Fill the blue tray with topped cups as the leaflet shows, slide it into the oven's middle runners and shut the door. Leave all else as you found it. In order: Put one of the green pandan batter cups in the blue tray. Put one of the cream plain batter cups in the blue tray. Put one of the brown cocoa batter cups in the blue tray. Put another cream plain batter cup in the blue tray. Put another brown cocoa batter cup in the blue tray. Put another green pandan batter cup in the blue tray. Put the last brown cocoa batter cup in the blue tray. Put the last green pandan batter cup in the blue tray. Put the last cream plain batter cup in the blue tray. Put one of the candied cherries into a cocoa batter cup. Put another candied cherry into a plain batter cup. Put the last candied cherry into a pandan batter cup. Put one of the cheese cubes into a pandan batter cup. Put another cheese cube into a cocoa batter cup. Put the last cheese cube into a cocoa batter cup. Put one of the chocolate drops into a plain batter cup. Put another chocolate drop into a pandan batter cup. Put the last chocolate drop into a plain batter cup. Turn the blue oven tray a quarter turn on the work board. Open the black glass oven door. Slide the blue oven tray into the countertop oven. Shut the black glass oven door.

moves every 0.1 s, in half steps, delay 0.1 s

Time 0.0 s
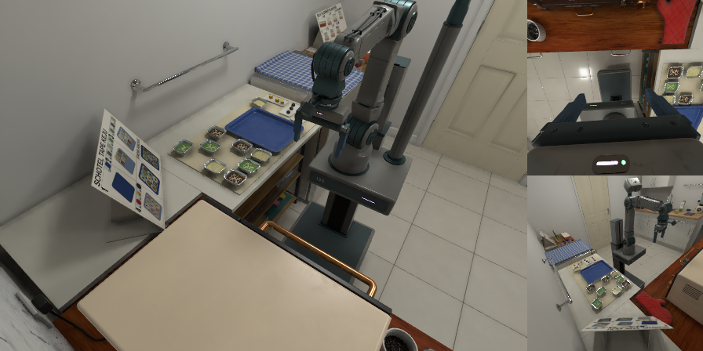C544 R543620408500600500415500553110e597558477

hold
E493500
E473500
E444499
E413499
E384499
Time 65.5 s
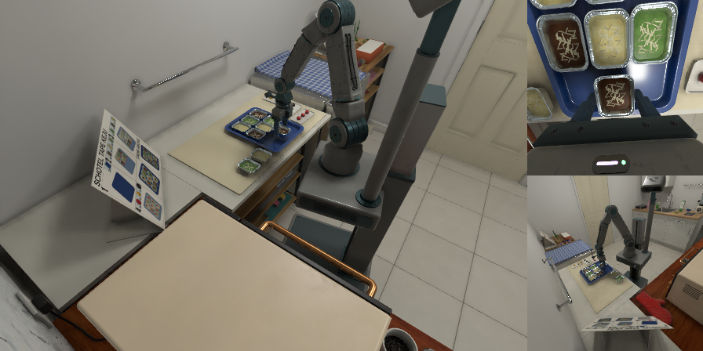C544 R529703544500600500557500582069e562569516

R496516501
R499508503
R501504502500500500504
hold
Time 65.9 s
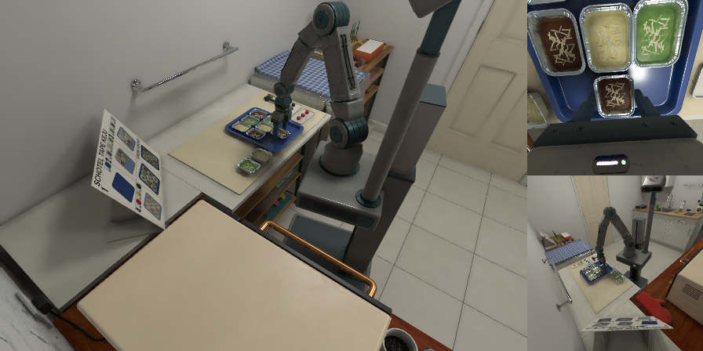C544 R529706545500600500557500582073e561571518

R500500500
hold
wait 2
R500478500
R499452496500500500506
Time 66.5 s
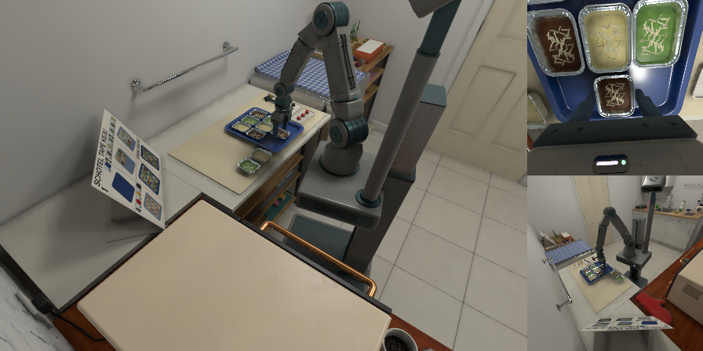C544 R529705545500600500557500582073e562570517

R489432481
R476428462
R458452434
R445484409499502498500
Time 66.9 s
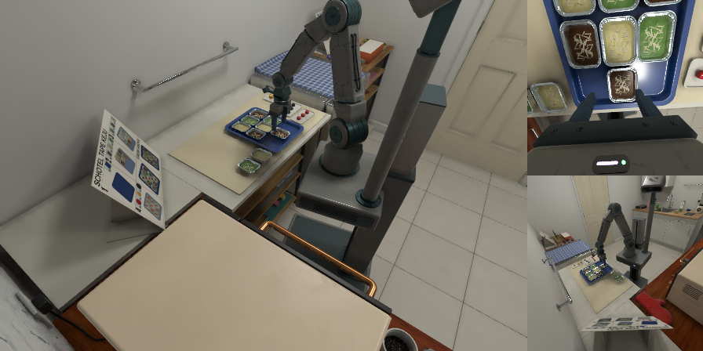C544 R524692537500600500557500582075e566563504

R437504399
R437506399
R439506398
R439504398
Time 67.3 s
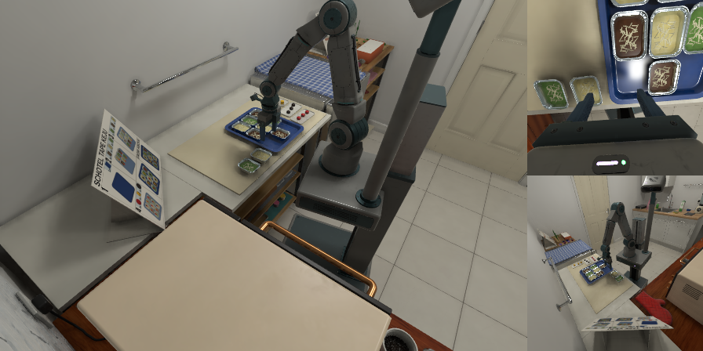C544 R511693515501600500558499582079e560563497

R437504399500502500500
R440506400e462510483
R446506411
R455504427
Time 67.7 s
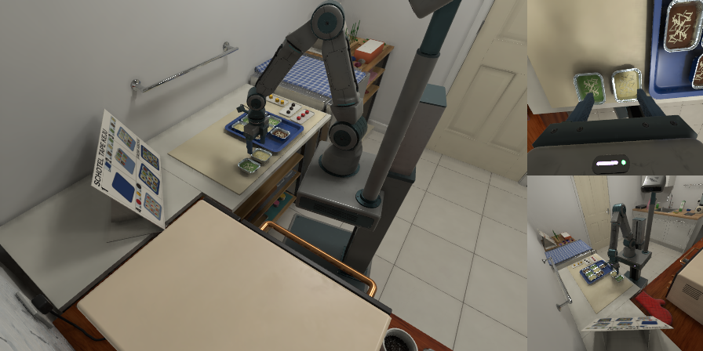C544 R499694494501600501558499581079e551565493

R466502446
R479502463
R489500481
hold
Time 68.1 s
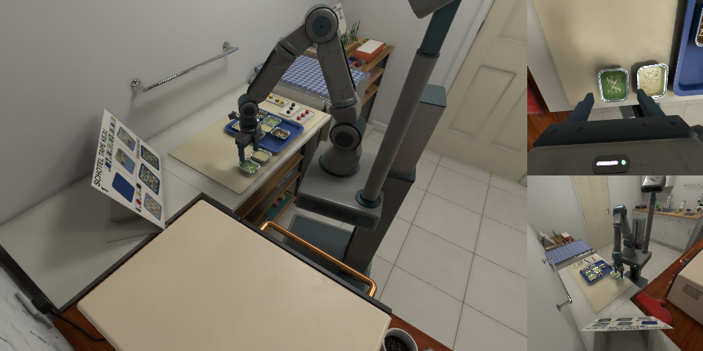C544 R493694485501600501558499581079e547567490

hold
hold
hold
R501526502499502503500
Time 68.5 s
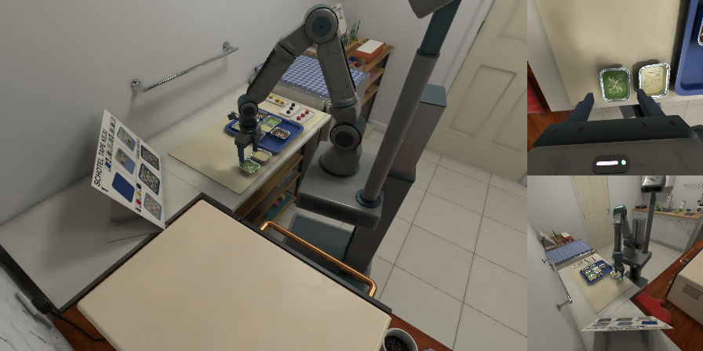C544 R493694485501600500558499581079e547567490

R501552504
R501560502
R500550500
R501534502
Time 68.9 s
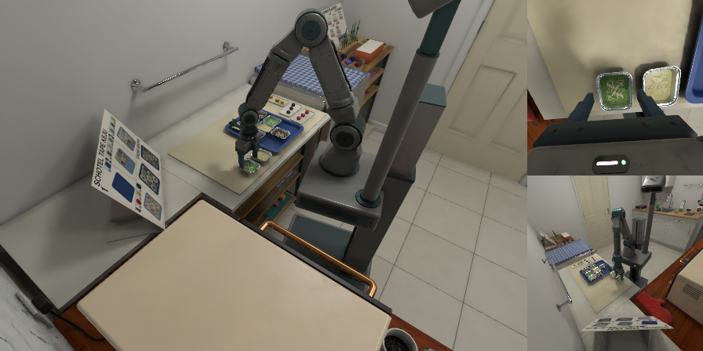C544 R494705485500600500559500581079e539571492

R500518500
R500506500
hold
hold
R500500500500500500488
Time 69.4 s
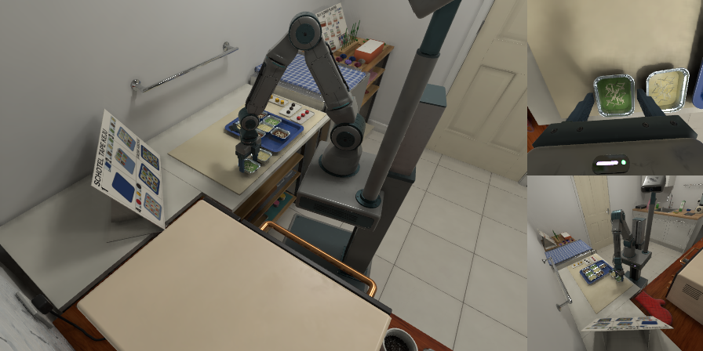C544 R493707485500600500559500581079e537573492

hold
hold
R501500502500500500497
hold
R500500500
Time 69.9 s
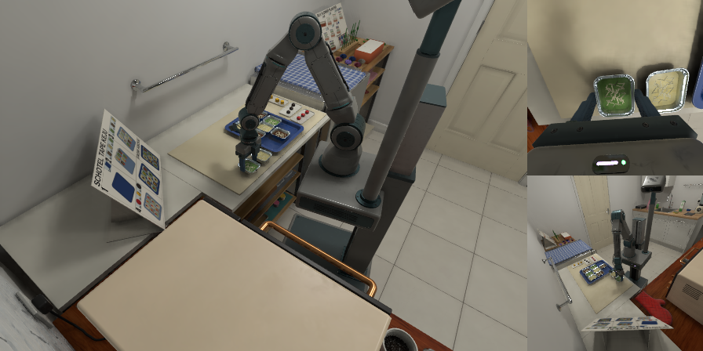C544 R493707485500600500559500581069e537573492

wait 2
R500476500
R501452504
R516436526
R530438551
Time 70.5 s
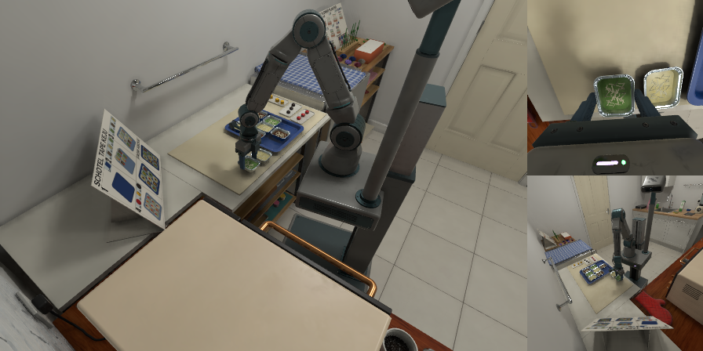C544 R494701486500600500559500581069e545568492

R546462579500498500500
R557490599
R562506605
R561508604500498500500
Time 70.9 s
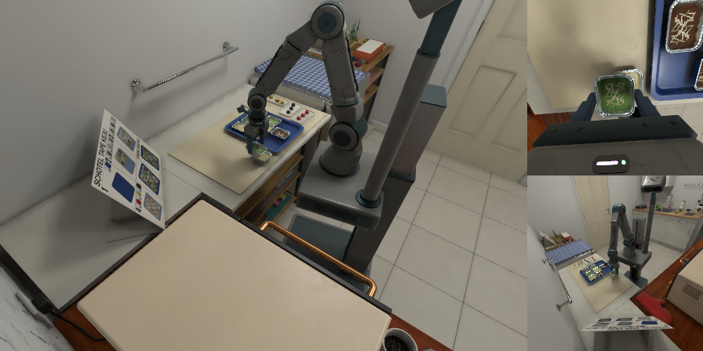C544 R504695504499600500558500581069e556565497

R556506593
R547504579
R533502558
R522502539
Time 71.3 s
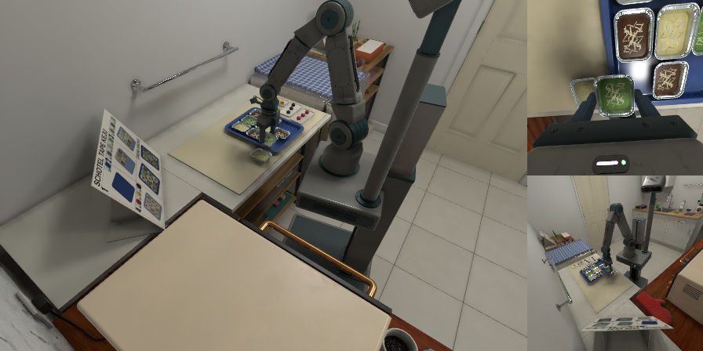C544 R515696523499600500558501582069e561565503

R511500519
hold
hold
hold
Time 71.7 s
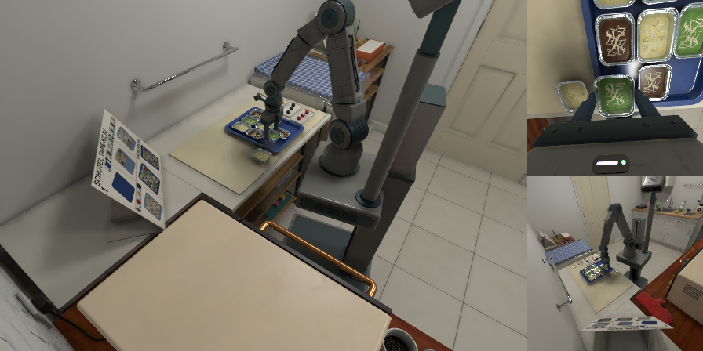C544 R517696526499600500558500582069e561565504

R500522500501498497500
R500542500
R499546503
R499536504
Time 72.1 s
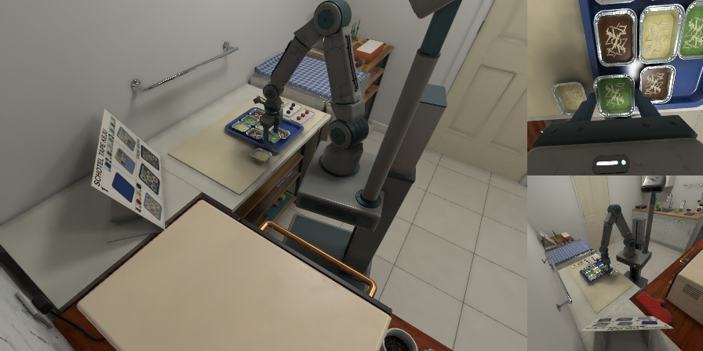C544 R517702526500600500557499582069e556568508

R501524504e485514524
R499516504e491510518
R499508504
R501504502500500500504
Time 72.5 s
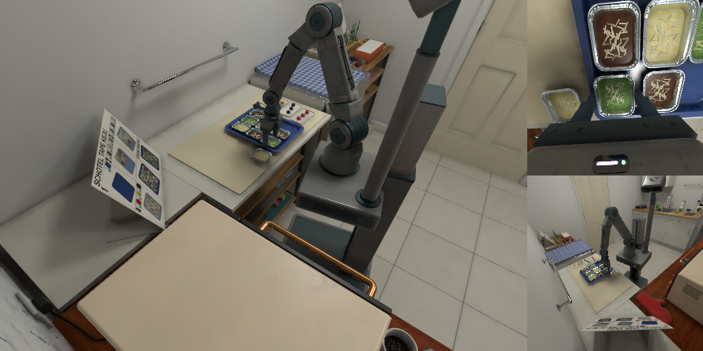C544 R517707528500600500557499582069e554570511

hold
hold
hold
R500498500501500497500
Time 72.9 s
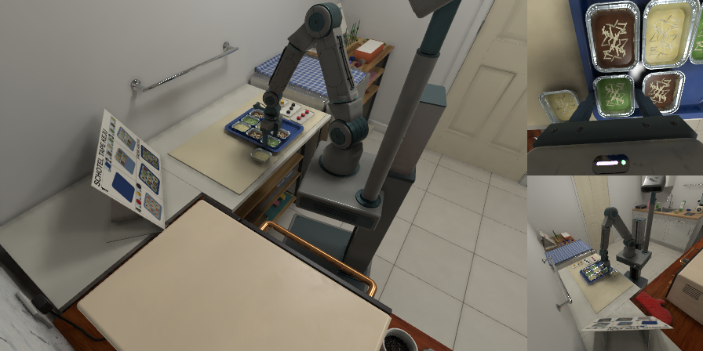C544 R517707528500600500557500582073e553570511

R500494500511500490500
R500490500522500484500
R505490507519500489500
R510494516
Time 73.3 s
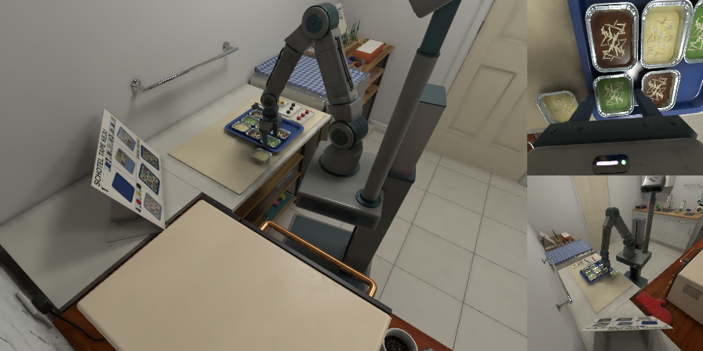C544 R517706528508599511556486581073e548569504

R510498516
hold
R499500498
hold
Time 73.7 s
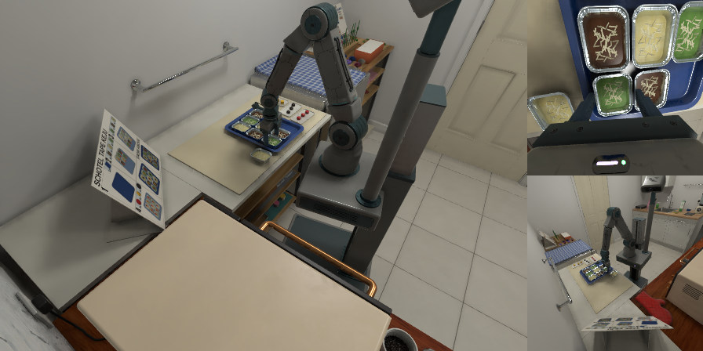C544 R518705530508599512556486581073e549569504

R500496500
R500480500
R499458496500500500506
R491440480498498501500
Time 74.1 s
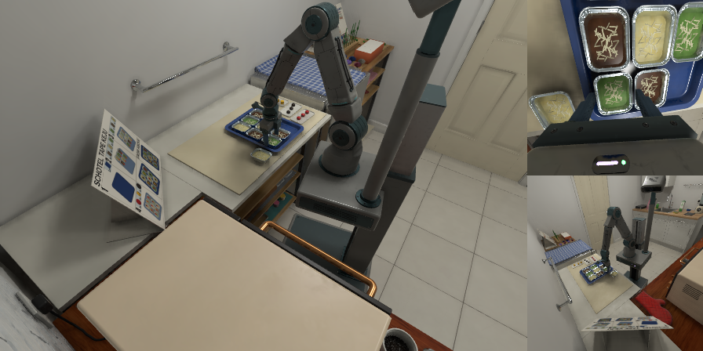C544 R519702530508599512557486581073e553567502

R480436460495498504500
R468460433489496506500
R459490413487496506500
R459508413487496506500
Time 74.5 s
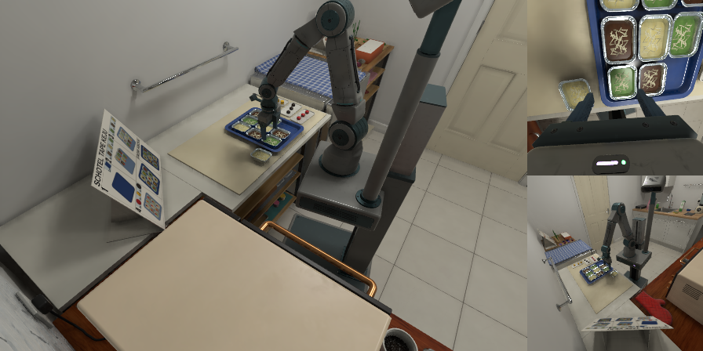C544 R514692519505600507555491583079e559563495

R466508425490496508500
R475506447492496507500
R484504465
R492502484496500501500
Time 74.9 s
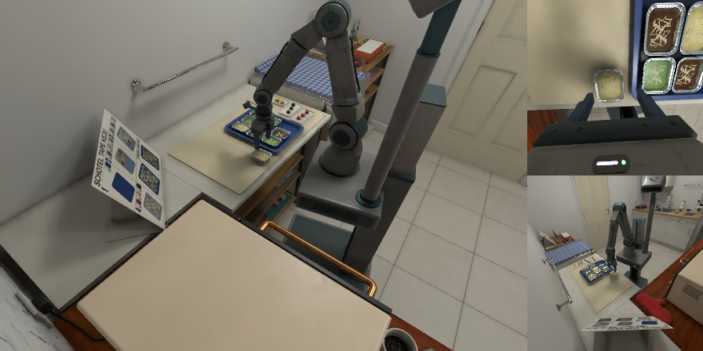C544 R507693505500600501553499585079e557564493

R498500494498500501500
R500500500
hold
R500504500
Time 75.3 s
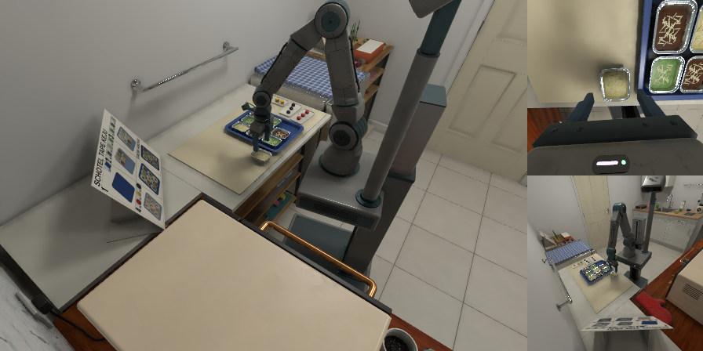C544 R506694503500600500553500585079e556564494

R501528502
R501552502
R500558500
R502550499
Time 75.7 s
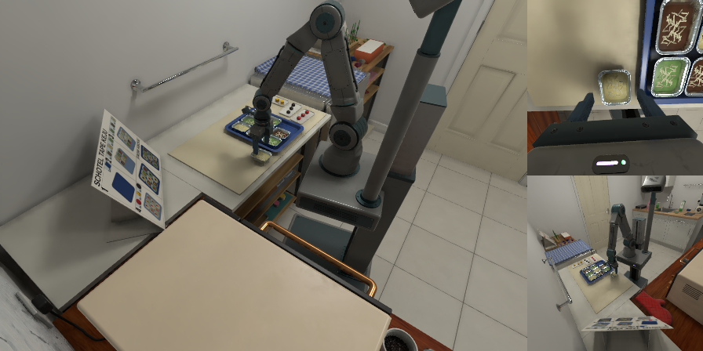C544 R506701504500600500553500585079e549567497

R502534499
R501520502
hold
hold
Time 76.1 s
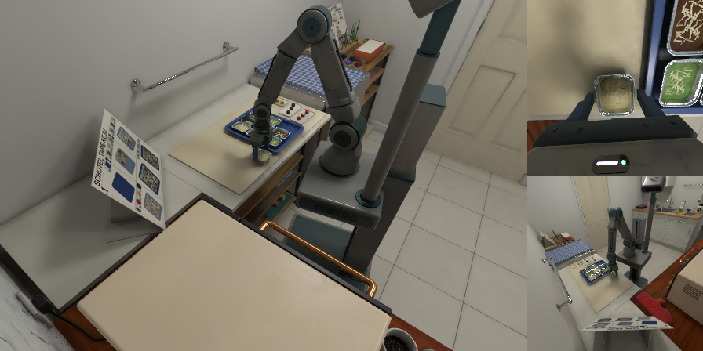C544 R507708504500600500553500585079e544570499

hold
R500500500500500500488
hold
hold
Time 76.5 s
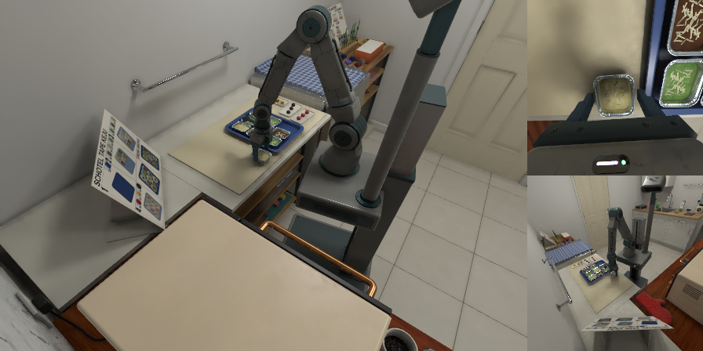C544 R506708504500600500553500585069e544570499

R500500500500500500497
hold
R500500500500500500497
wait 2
R500474500
R502446506
R519434531
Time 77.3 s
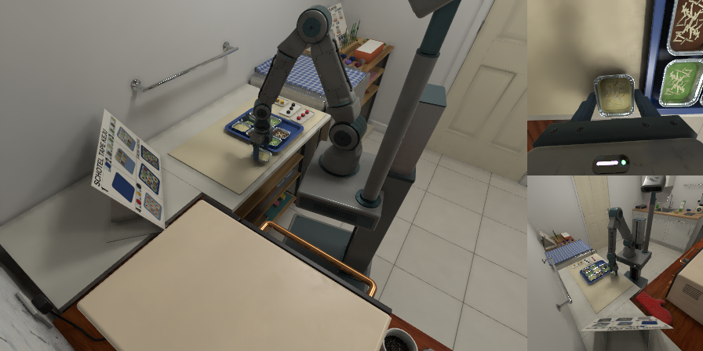C544 R506704504500600500553500585069e549567497

R539442563500502500500
R555466591
R566490606500502500500
R571504613499504498500
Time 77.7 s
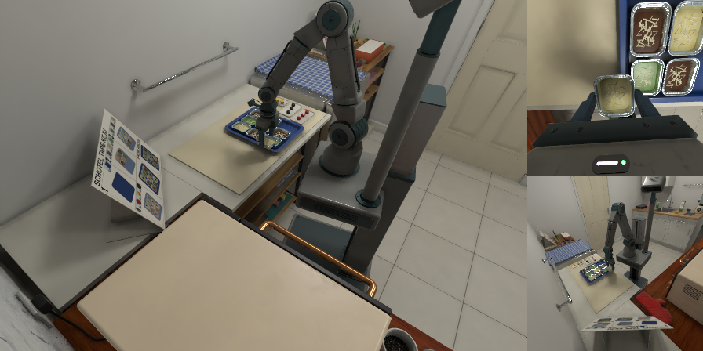C544 R515694518500600500554500584069e562563499

R569506614
R569504614502504499500
R570504611
R565504602500502500500
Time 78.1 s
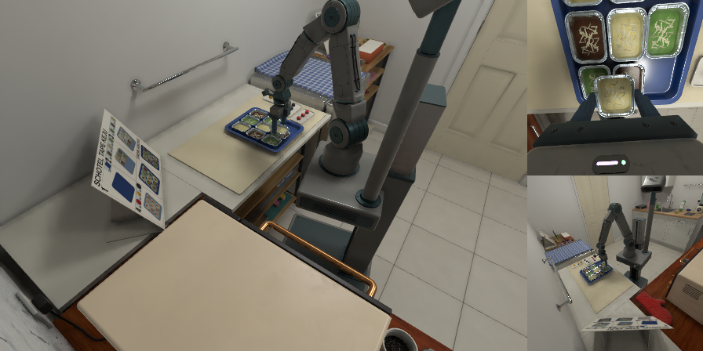C544 R530695543500600500556500583069e567565509

R554504589500502500500e525514548
R540502567502502499500
R528502545
R514502523
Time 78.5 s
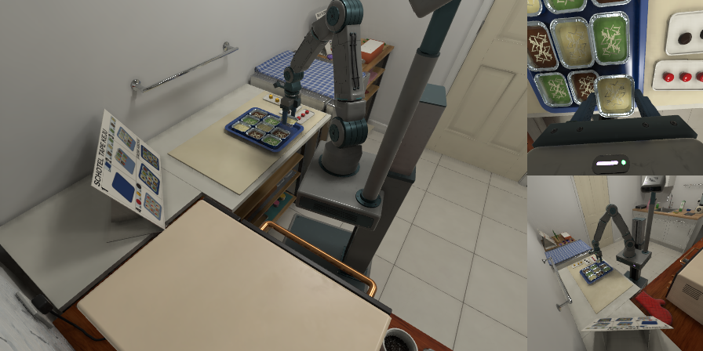C544 R541696560500600500557500582069e571568517

hold
R500498500
hold
hold
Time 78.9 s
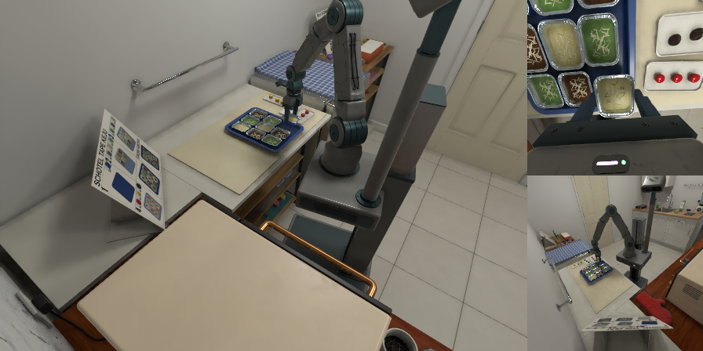C544 R542696562500600500557500582069e571568517

hold
R500522500499502498500
R499542498
R497546499
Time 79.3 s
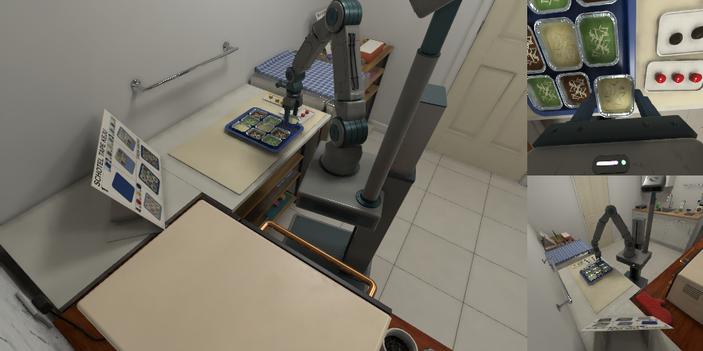C544 R542702562501600500558500582069e569570521

R497534499
R495524498
R493516498
R496508499
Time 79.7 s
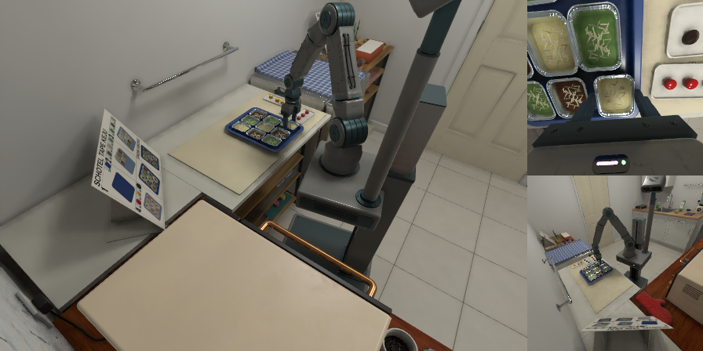C544 R541707562501600500558500582069e567573525

R500504500500500500504
hold
hold
hold
R500498500499500503500
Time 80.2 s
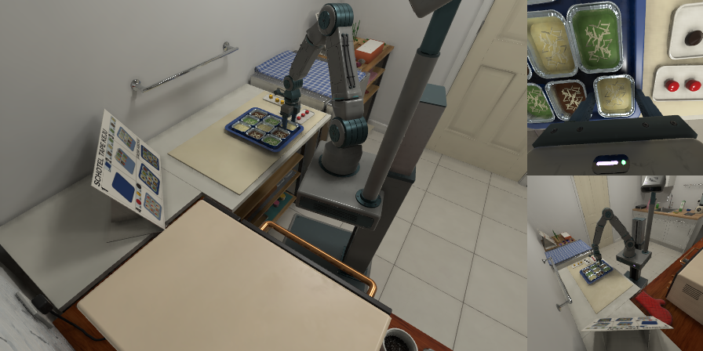C544 R541707562501600500558500582073e566573525

R500494500486500509500
R499490498478500516500
R495492493483500512500
R491496486
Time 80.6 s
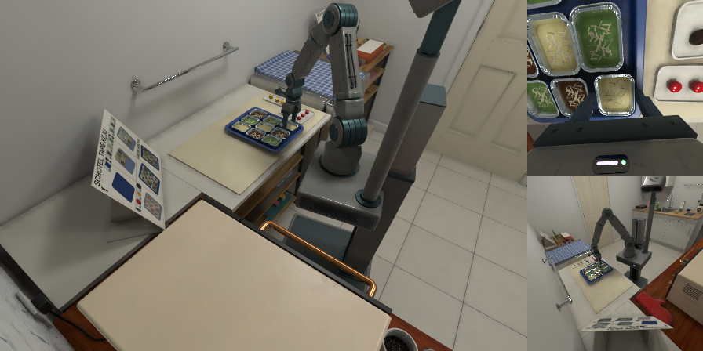C544 R541706561493599490557512581073e574574529

R489500487498500501500
R496500495
hold
hold
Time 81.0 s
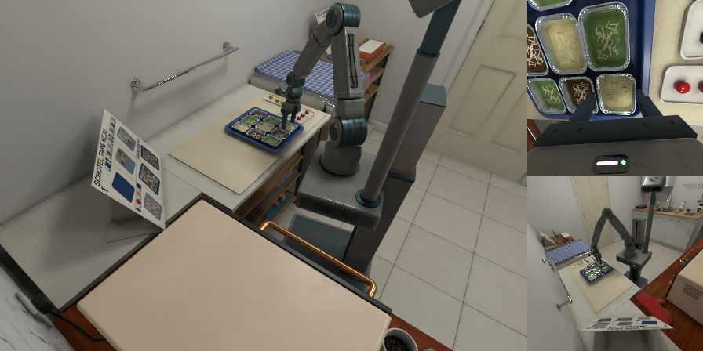C544 R539705560493599488557514581073e573574529

R500480500
R502458506500500500460
R514444523504500499460
R529448547508500497460
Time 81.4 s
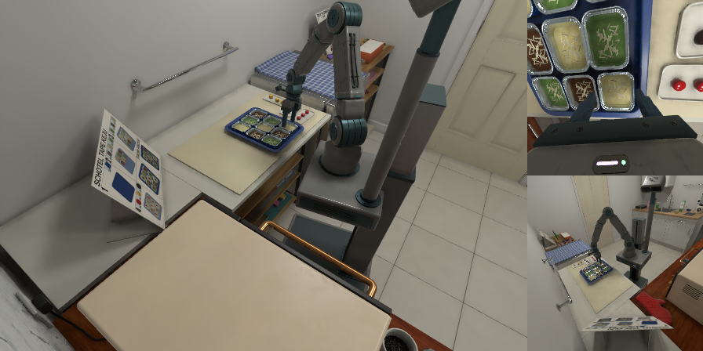C544 R540700560493599489557513581055e575571524

R546472571509500495488
R554500583510500492500
R548512578510500492500
R539510565509500495500
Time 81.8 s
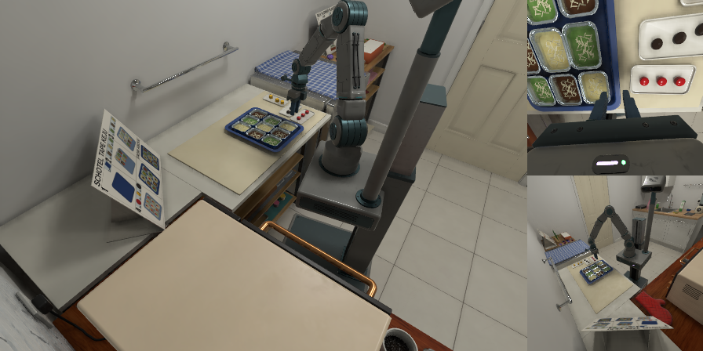C544 R550695577497600496558505582028e578572526

R531508546507500495500
R521506531505500496500
R510502516
hold
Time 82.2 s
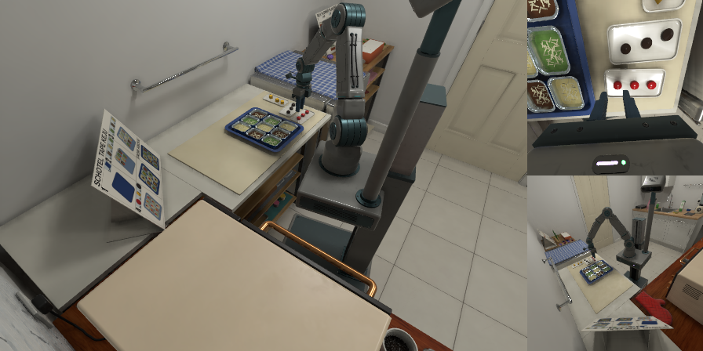C544 R555697585500600500558501582028e578574530

R500500500
hold
R500504500
R498526501
R496550501
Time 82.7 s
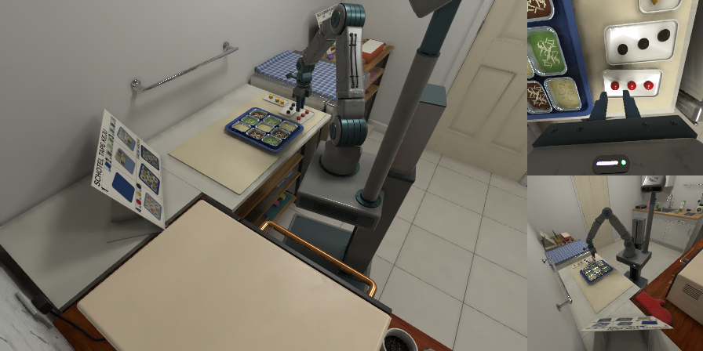C544 R555697585500600500558500582028e578575531

R498558501
R500552500
R502534499
R500520500
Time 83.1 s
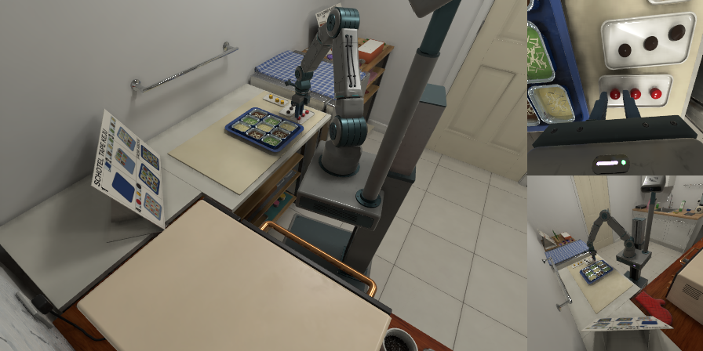C544 R555709585500600500558501582028e576580537

hold
hold
R500500500500500500490
hold
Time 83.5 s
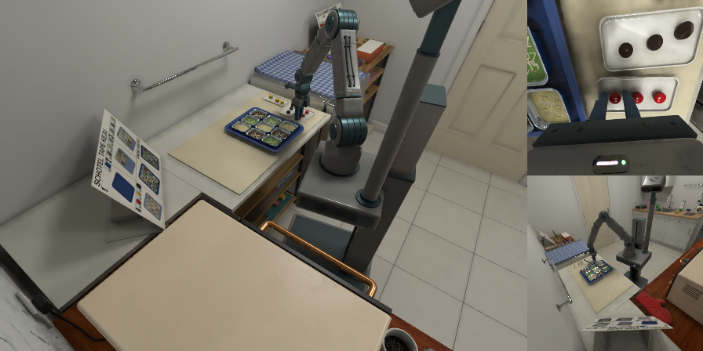C544 R555710585500600500558500582028e575581538

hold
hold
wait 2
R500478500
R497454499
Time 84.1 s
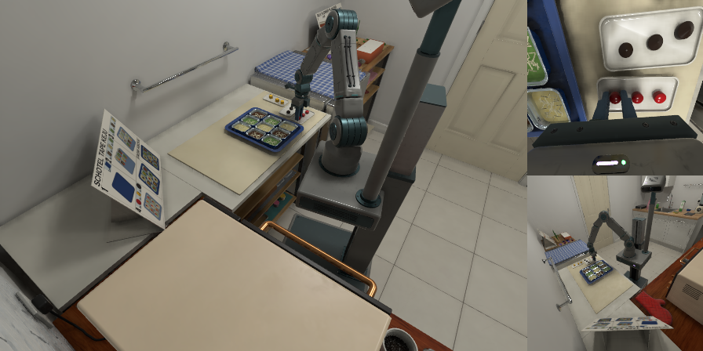C544 R555709585500600500558500582020e576580537

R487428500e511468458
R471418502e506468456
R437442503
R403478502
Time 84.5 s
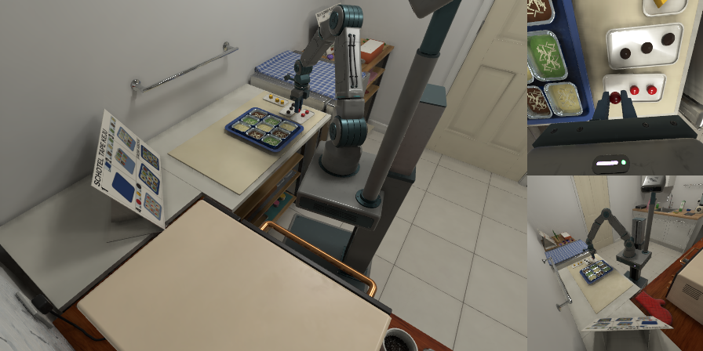C544 R550695585500600500558500582020e576574529

R385502504499500498506
R383506505
R384506502
R388506501
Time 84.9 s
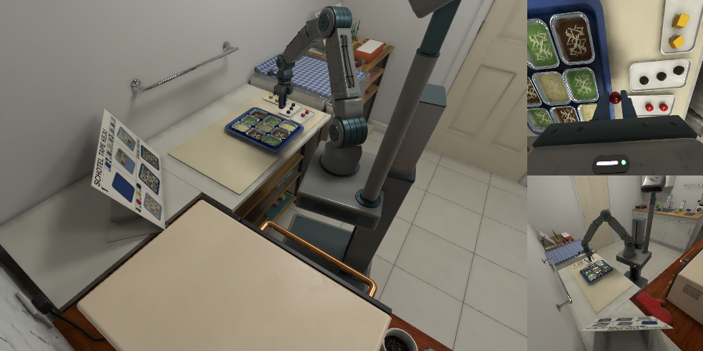C544 R523695586501600500558500582020e563579532

R401506502
R418506503
R441504501
R460502499
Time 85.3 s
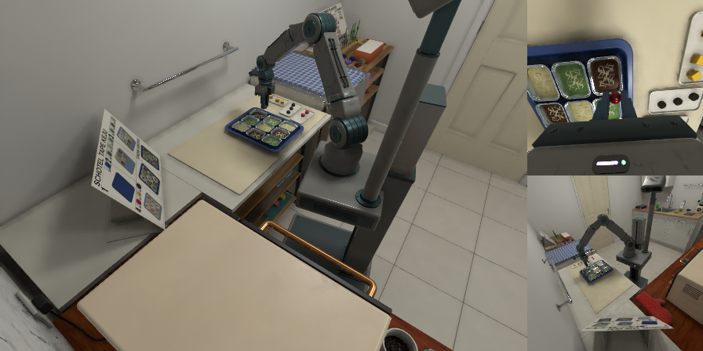C544 R506696586501600499558500582020e553585535

R478500499
hold
hold
hold
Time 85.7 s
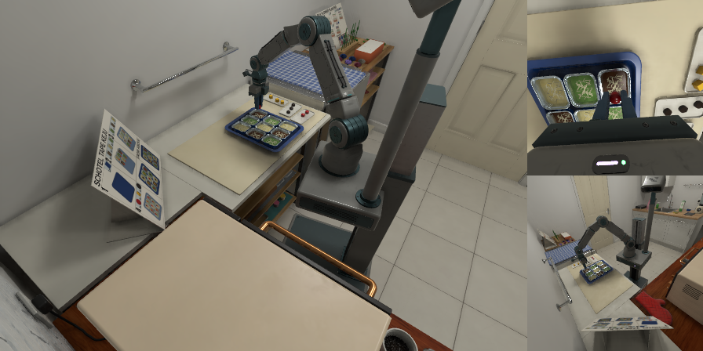C544 R503696586500600500558500582020e551586535

hold
R501522502
R501542502
R499548503
R500540500502500499500
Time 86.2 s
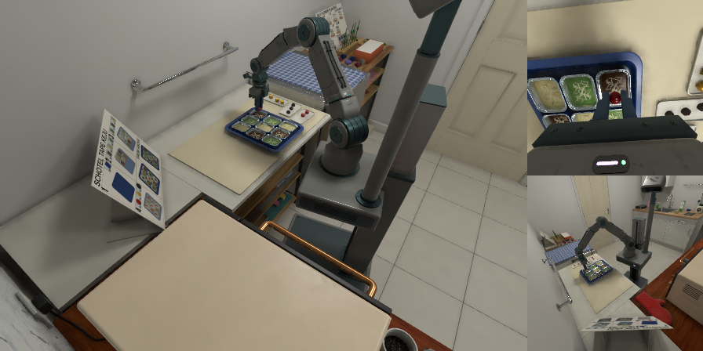C544 R503702586500600499558500582020e550589537

R500526500
R500514500
R500506500
R500504500500500500515
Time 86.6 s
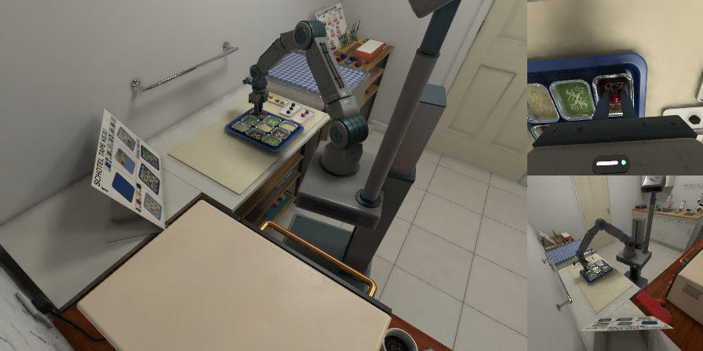C544 R502707586500600500558499582020e548591538

R500502500500500500505
hold
hold
hold
